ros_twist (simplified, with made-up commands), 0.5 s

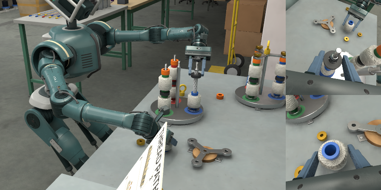R 592 -311 44, 16 73 -67, 98 -22 0, 69. L 631 -4 210, 13 -73 -67, -99 -17 0, 43. Base. Camera 879 -1309 698, -32 85 -41, 93 36 0

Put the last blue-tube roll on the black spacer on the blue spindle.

right_twist: {linear: {x: 0.000, y: 0.000, z: -0.003}, angular: {x: 0.00, y: 0.00, z: 0.00}}
right_gripper: {position: 0.047}
left_twist: {linear: {x: 0.000, y: 0.001, z: -0.128}, angular: {x: 0.00, y: -0.01, z: 0.00}}
left_gripper: {position: 0.033}
cmd_vel: {linear: {x: 0.000, y: 0.000}, angular: {z: 0.000}}
